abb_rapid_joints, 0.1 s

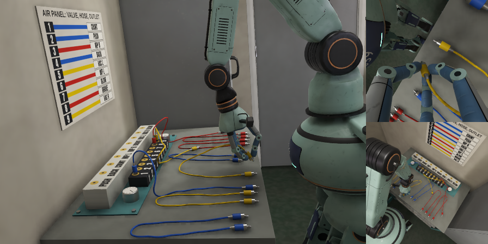R joints -11 27 138 5 27 5, 249 64 899, -28 -1 -96, 96 4 -28, 9, tips 0 -19 146, 8 5 145, -8 4 145. Torso joints 322. Base. Camera 253 1000 1271, 18 -95 -26, -98 -16 -11
MoveAbsJ [-11.4,27.2,137.7,4.5,27.2,5.1], vmax, fine, tool0;
g_MoveTo 8.8;
Set_thumb [0.0,-19.1,145.9];
Set_index [8.4,4.7,145.2];
Set_middle [-7.5,3.8,145.3];
Set_torso [322.0];
Set_base [0.0,0.0,0.0];

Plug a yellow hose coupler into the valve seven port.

MoveAbsJ [-11.4,25.2,137.7,4.2,29.5,5.5], vmax, fine, tool0;
g_MoveTo 0.2;
Set_thumb [0.0,-8.3,140.7];
Set_index [-4.3,-3.3,137.3];
Set_middle [5.5,-4.2,137.3];
